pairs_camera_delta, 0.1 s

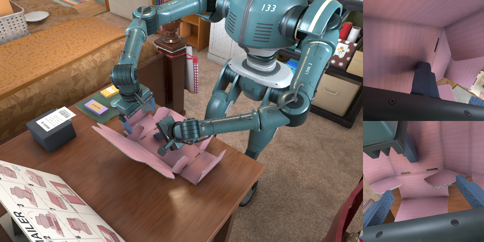R -142 -7 934, 11 61 78, -64 65 -42, 110. L -89 54 980, -56 13 82, -48 -86 -19, 0. Base. Camera 724, 0 -73 -68

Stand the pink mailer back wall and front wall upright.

R: position x=+14 y=-5 z=+19 rotation rx=+3.2 ry=+1.9 rz=-2.0 | L: position x=+0 y=+9 z=+8 rotation rx=-0.5 ry=+0.5 rz=-1.0 | base forward=+0 left=+0 turn_left=+0.0
